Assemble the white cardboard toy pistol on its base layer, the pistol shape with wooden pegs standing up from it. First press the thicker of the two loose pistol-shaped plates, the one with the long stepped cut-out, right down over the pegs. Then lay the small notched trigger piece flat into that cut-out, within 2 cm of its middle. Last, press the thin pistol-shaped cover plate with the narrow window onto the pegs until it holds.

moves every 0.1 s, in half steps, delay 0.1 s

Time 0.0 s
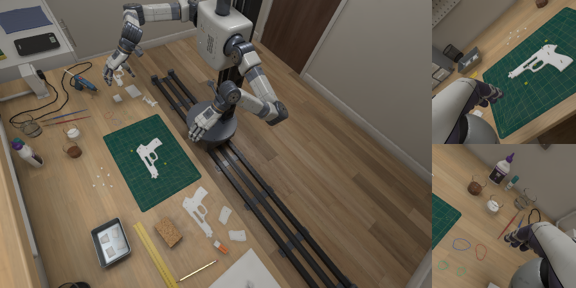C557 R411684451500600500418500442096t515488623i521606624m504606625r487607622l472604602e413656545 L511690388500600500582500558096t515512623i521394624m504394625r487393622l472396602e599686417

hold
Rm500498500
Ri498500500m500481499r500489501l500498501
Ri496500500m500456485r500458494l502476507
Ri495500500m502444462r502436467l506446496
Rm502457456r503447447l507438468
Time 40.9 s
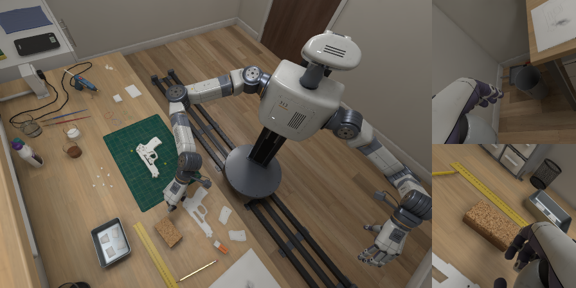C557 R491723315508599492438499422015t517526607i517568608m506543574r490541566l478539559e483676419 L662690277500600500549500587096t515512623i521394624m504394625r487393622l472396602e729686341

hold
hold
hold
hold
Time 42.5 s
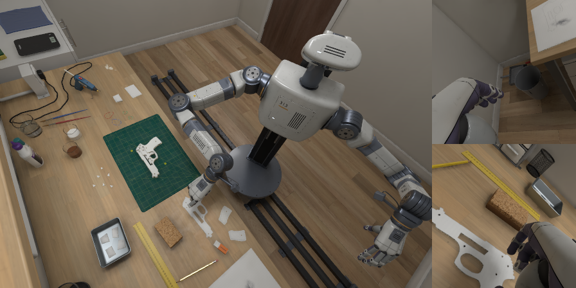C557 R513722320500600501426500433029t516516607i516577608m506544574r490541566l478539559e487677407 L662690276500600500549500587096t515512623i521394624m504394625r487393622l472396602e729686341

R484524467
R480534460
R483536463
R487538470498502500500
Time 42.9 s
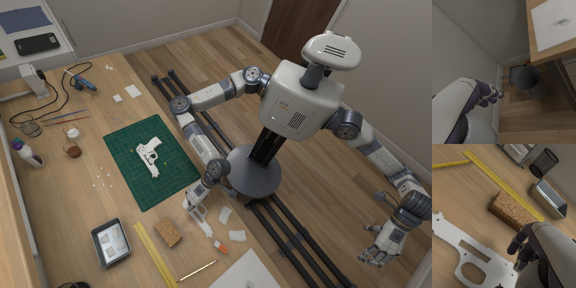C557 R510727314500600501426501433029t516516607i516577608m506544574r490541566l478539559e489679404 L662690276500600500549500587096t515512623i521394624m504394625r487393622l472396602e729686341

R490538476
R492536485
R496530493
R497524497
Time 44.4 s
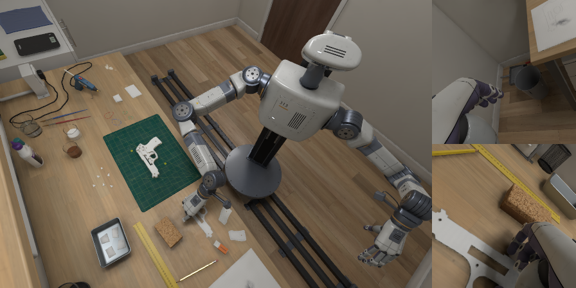C557 R508739310500600500425500434028t516517607i516576607m506544574r490541566l478539559e491684402 L662690276500600500549500587096t515512623i521394624m504394625r487393622l472396602e729686341

hold
R500502500i500495500
Rt500499500i500498500
R500504500t500501500i501496499m500500498r500500498l500501498
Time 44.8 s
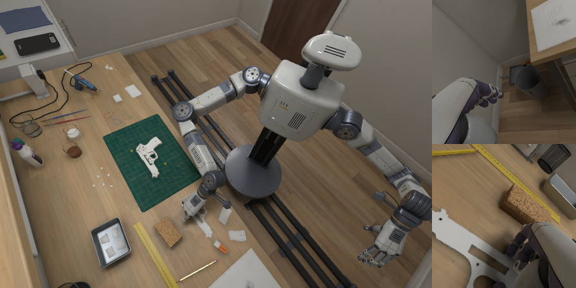C557 R508739309500600500425500434023t517520606i516573608m506544574r490541566l478539559e491684402 L662690276500600500549500587096t515512623i521394624m504394625r487393622l472396602e729686341

Rt500502499m500500497r500500497l501500497
Rt500504499m500500497l501501497
Rm500500497r500500497l501501498
Ri500496499m500500497r500500497l500501498
Rm500500497l500500498
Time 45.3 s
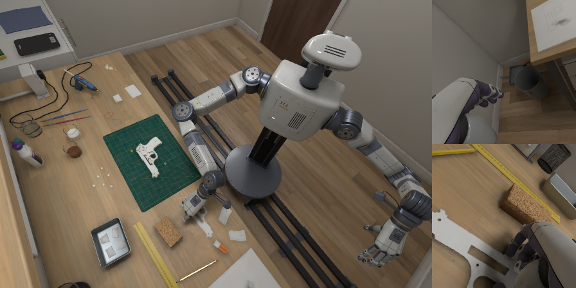C557 R508739310500600500425500434023t517520606i517573607m506544570r490541562l479540556e491684402 L663690276500600500549500587096t515512623i521394624m504394625r487393622l472396602e729686341

Rm500500497r500500497l500500498
hold
Rm500500497r500501498l500501498
R500498500
R500492500
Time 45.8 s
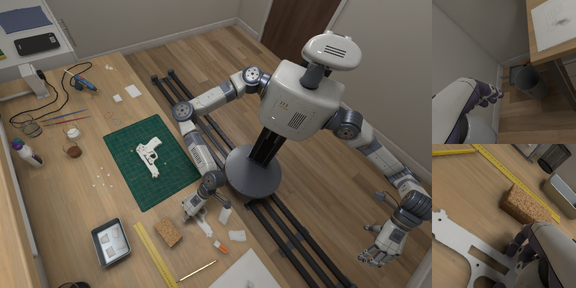C557 R508739310500600500425500434023t517520606i517573607m506544566r490541559l478540553e491684402 L663690276500600500549500587096t515512623i521394624m504394625r487393622l472396602e729686341

R500482500m500501499r500501499
R500474500
R500468500
R500464500
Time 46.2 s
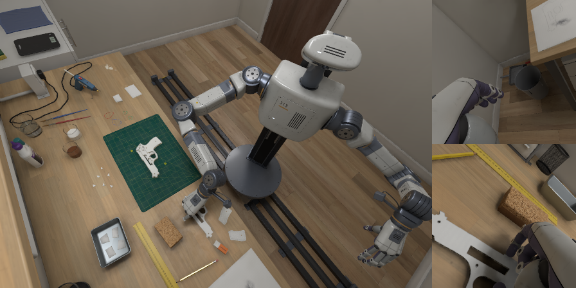C557 R509735310500600500425500434023t517520606i517573607m506545564r490542558l478541552e491682402 L662690276500600500549500587096t515512623i521394624m504394625r487393622l472396602e729686341

R498466499
R500476500
R500486500
R500492500
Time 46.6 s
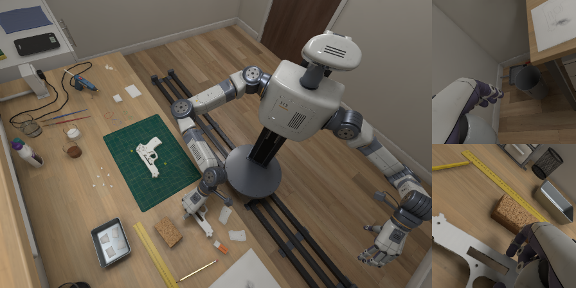C557 R508729310500600500425500434023t517520606i517573607m506545564r490542558l478541552e490679402 L662690276500600500549500587096t515512623i521394624m504394625r487393622l472396602e729686341

hold
hold
hold
R485486516
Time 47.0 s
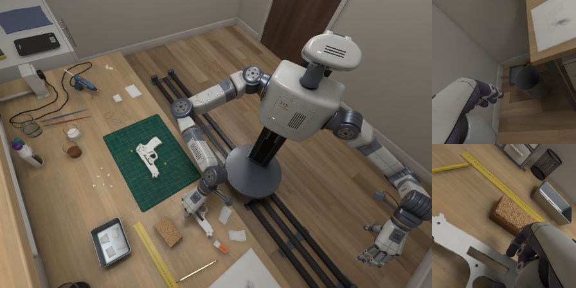C557 R508729310500600500425500434023t517520606i517573607m506545564r490542558l478541552e490679402 L662690276500600500549500587096t515512623i521394624m504394625r487393622l472396602e729686341

R469472534500500498500
R447464554497502497500
R436468569497502497500
R426472577498504499500
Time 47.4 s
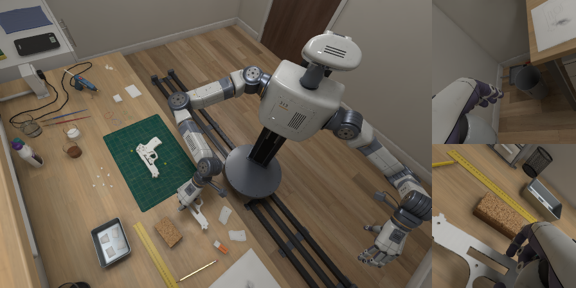C557 R499722319501600499425500434023t517520606i517573607m506545564r490542558l478541552e484675414 L662690276500600500549500587096t515512623i521394624m504394625r487393622l472396602e729686341

R424478578498502499500
R425484580497502497500
R425486580497502497500
R425490580497504497500
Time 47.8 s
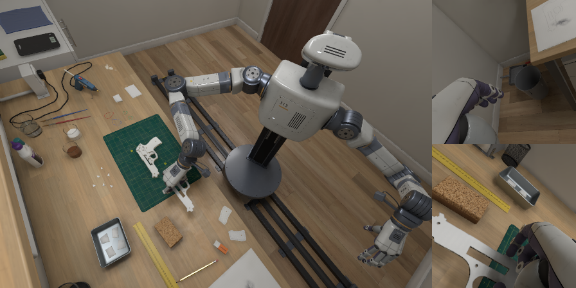C557 R483718335503600496424500436023t517520606i517573607m506545564r490542558l478541552e479671434 L662690276500600500549500587096t515512623i521394624m504394625r487393622l472396602e729686341

R424494578496504499500
R424496578496504499500
R425498580498502499500
R423502580498502499500
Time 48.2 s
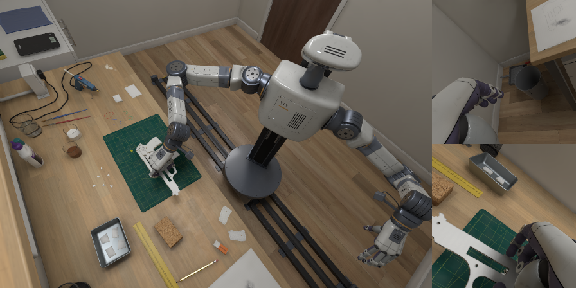C557 R468717351504600494422499437023t517520606i517573607m506545564r490542558l478541552e480667454 L662690276500600500549500587096t515512623i521394624m504394625r487393622l472396602e729686341

R425506580498502499500
R425508580498504499500
R426510577496504499500
R433516572498502499500
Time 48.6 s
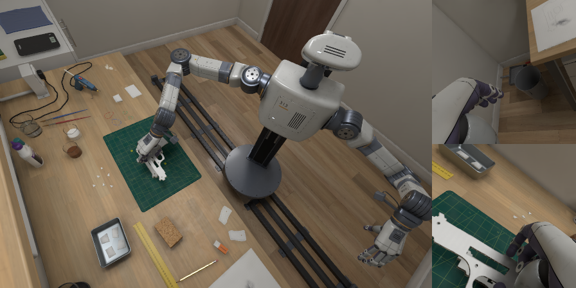C557 R452719367505600491421499439023t517520606i517573607m506545564r490542558l478541552e484662468 L662690276500600500549500587096t515512623i521394624m504394625r487393622l472396602e729686341

R443518561498502499500
R457520545
R470518530500500500500
R483512516
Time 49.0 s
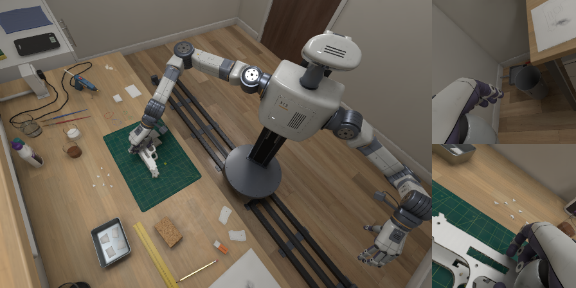C557 R443723377505599490420498440023t517520606i517573607m506545564r490542558l478541552e486659474 L662690276500600500549500587096t515512623i521394624m504394625r487393622l472396602e729686341

R493506506
R499502502
hold
hold
R506510492
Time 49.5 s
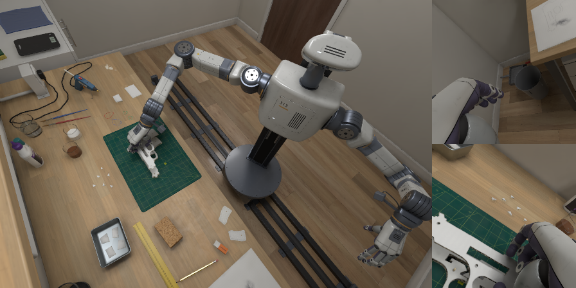C557 R442723378505599490420499439023t517520606i517573607m506545564r490542558l478541552e486659475 L662690276500600500549500587096t515512623i521394624m504394625r487393622l472396602e729686341

R513522485
R516532482
R514534482
R510530489502500501500
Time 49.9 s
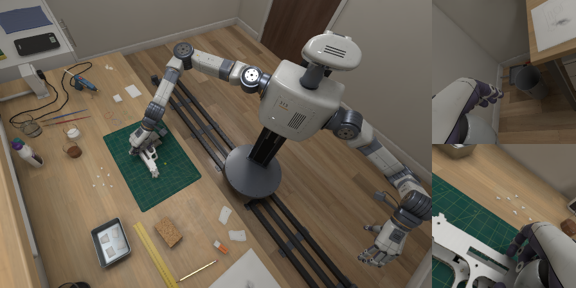C557 R444728375506599491420499439023t517520606i517573607m506545564r490542558l478541552e485661472 L662690276500600500549500587096t515512623i521394624m504394625r487393622l472396602e729686341

R505522495503500503500
R500516500503500503500
R500512500
R500508500
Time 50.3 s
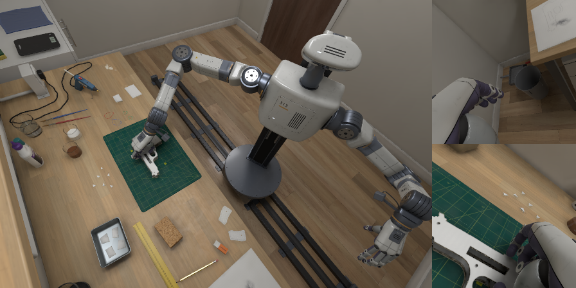C557 R445732374504600492421498439023t517520606i517573607m506545564r490542558l478541552e484663471 L662690276500600500549500587096t515512623i521394624m504394625r487393622l472396602e729686341

R500506500
R500504500
R500504500
hold
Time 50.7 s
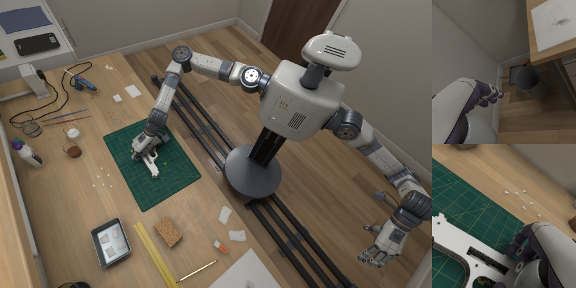C557 R445734374504600492421498439023t517520606i517573607m506545564r490542558l478541552e484663470 L662690276500600500549500587096t515512623i521394624m504394625r487393622l472396602e729686341

hold
R500500498
R500502498
R500502500
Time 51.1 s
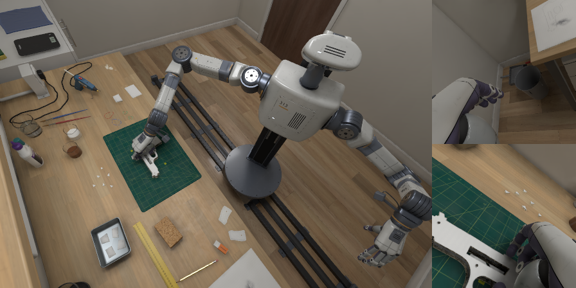C557 R445734374504600492421498439023t517520606i517573607m506545564r490542558l478541552e484663470 L662690276500600500549500587096t515512623i521394624m504394625r487393622l472396602e729686341

R500502502
R500502502
R500502500
R500502500
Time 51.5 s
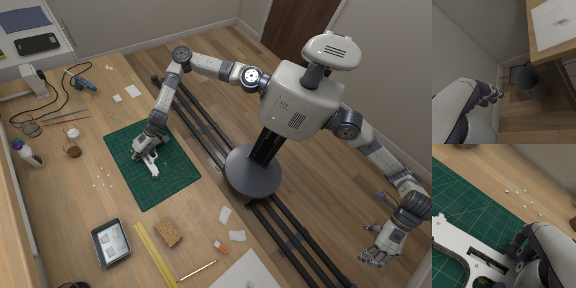C557 R445734374504600492421498439023t517520606i517573607m506545564r490542558l478541552e484663470 L662690276500600500549500587096t515512623i521394624m504394625r487393622l472396602e729686341

hold
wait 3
R500502500502500500500
hold
Ri501497500
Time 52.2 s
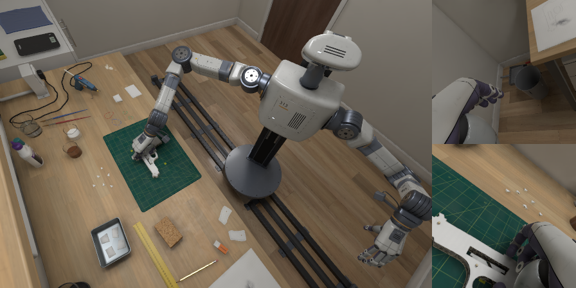C557 R445735375504600493421499439023t517520606i517573607m506545564r490542558l478541552e484663470 L662690276500600500549500587096t515512623i521394624m504394625r487393622l472396602e729686341

Rt500501500i500499500
Rt500499500i500501500
Rt499496500i499503499
Rt499496500i499504499
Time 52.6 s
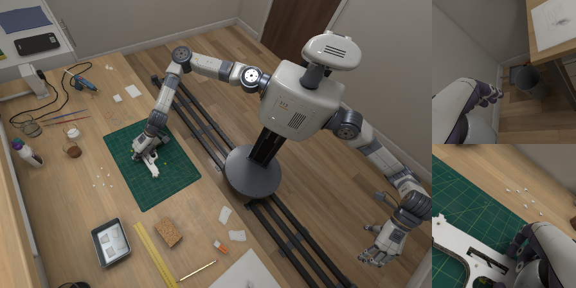C557 R445735375504600493421499439024t517520606i517573608m506545564r490542558l478541552e484663470 L662690276500600500549500587096t515512623i521394624m504394625r487393622l472396602e729686341

Ri500503500m500499504r500499502l500499502
Rm500500506r500497503l500499504
R500496500m500500506r500499506l500499503
R500490500m500500506
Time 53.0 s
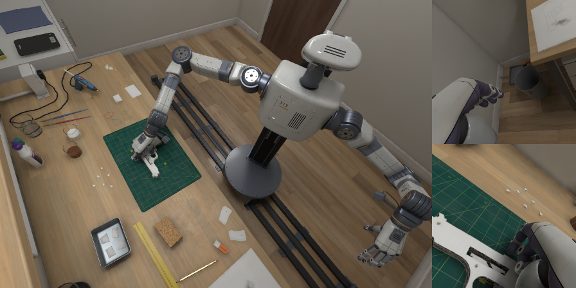C557 R445735374504600493421499439029t516517607i516577607m506544569r490540561l478540555e484663470 L662690276500600500549500587096t515512623i521394624m504394625r487393622l472396602e729686341

R500488500l500500502
R499488504502500500500m500499503r500500502
R498494519507500502500r500500502
R498500533510500506500m500500501l501500502
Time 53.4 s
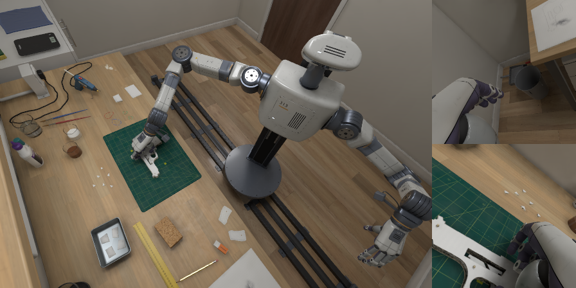C557 R445732376503600495421500439028t516517607i516577607m506543574r490540565l478540557e485662471 L662690276500600500549500587096t515512623i521394624m504394625r487393622l472396602e729686341

R500504535510498506500
R501506529507498504500r500500501
R499504515l500499501
hold
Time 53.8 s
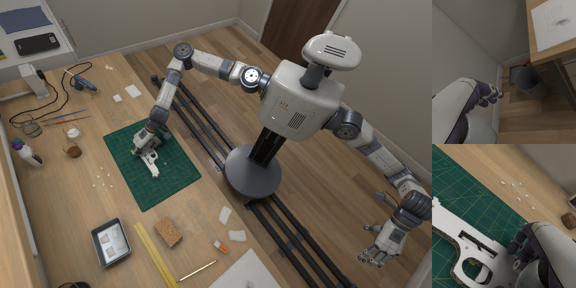C557 R445733382500600500421500439029t516517607i516577607m506544574r490541566l479540559e486661474 L662690276500600500549500587096t515512623i521394624m504394625r487393622l472396602e729686341

R500500500
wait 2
R500504500
R500510500
R500514500
R500516500
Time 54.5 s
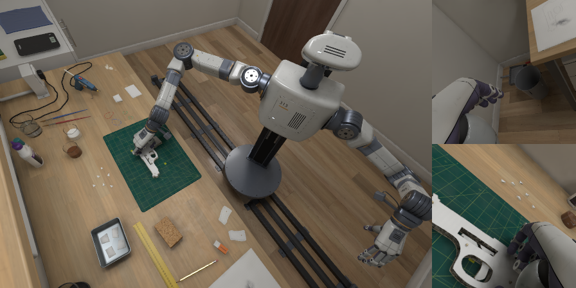C557 R445734382500600500421500439029t516517607i516577607m506544574r490541566l478539559e486661474 L662690276500600500549500587096t515512623i521394624m504394625r487393622l472396602e729686341

R500516500i499501500
R498518500t501500500
R498518500
Rt501499501
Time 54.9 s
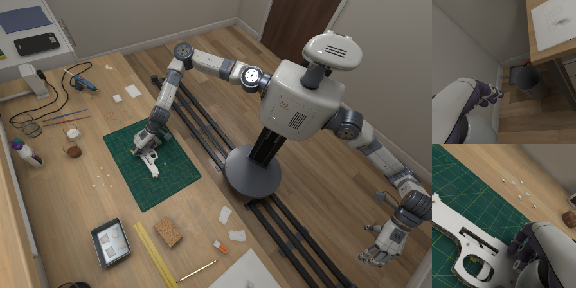C557 R445735382500600500421500439028t515517607i516577607m506544574r490541566l478539559e486661473 L663690276500600500549500587096t515512623i521394624m504394625r487393622l472396602e729686341

R498520500
Rt502498501i500500501
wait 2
R498512500
R498504500
R498490500i499501501
R500476502t501495504i498507507
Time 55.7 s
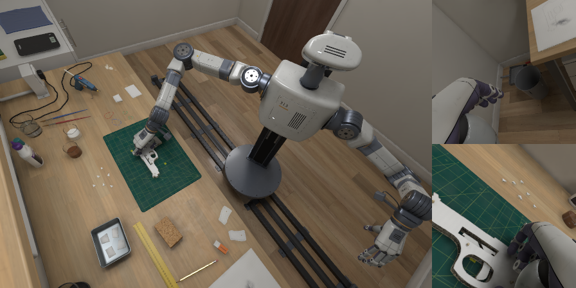C557 R445734382500600500421500438030t517516607i516577608m506544574r490541566l478539559e486661474 L662690276500600500549500587096t515512623i521394624m504394625r487393622l472396602e729686341

R506454509t500491512i499515517
R513438520t499483516i500523515
R523424538t500477511i501519508
R536420555t499482505
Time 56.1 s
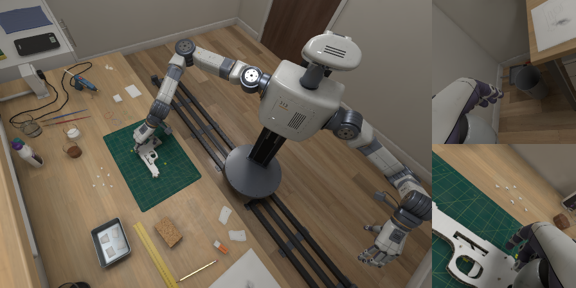C557 R447723386500600500421500439058t516499623i515601624m506544574r490541566l478539559e489656480 L662690276500600500549500587096t515512623i521394624m504394625r487393622l472396602e729686341

R548430573t500490500i500505499
R557446583t499497500
R555464582t499499500e567456574
R548478573
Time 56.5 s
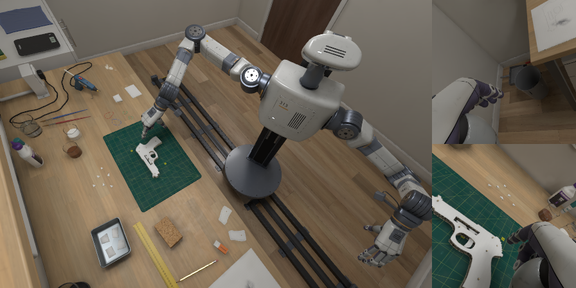C557 R458711401499600500421499439071t516489623i515606624m506544574r490541566l478539559e500646495 L663690276500600500549500587096t515512623i521394624m504394625r487393622l472396602e729686341

R538490555
R526498541
R516500523
R507500511
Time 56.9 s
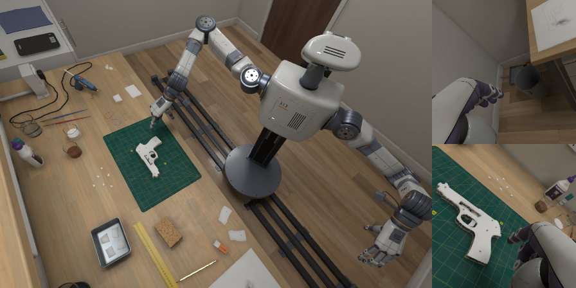C557 R464709410500600500421500439071t515488623i515606624m506544574r490541566l478539559e509641502 L663690276500600500549500587096t515512623i521394624m504394625r487393622l472396602e729686341

hold
hold
hold
hold
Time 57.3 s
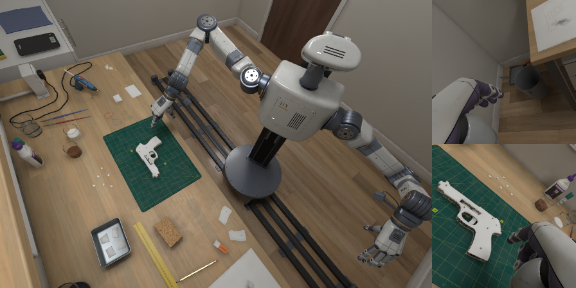C557 R464709411500600500421500439072t515488623i515606624m506544574r490541566l478539559e509641503 L662690276500600500549500587096t515512623i521394624m504394625r487393622l472396602e729686341

hold
hold
hold
hold
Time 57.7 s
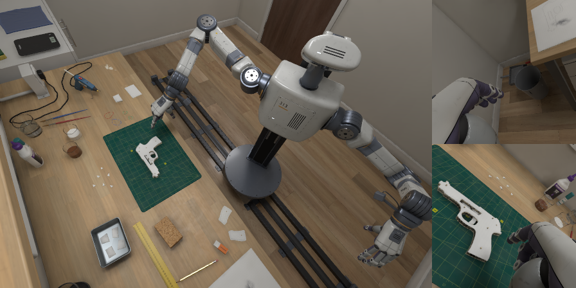C557 R464709411500600500421500439072t515488623i515606624m506544574r490541566l478539559e509641503 L662690276500600500549500587096t515512623i521394624m504394625r487393622l472396602e729686341

hold
hold
hold
hold
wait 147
done
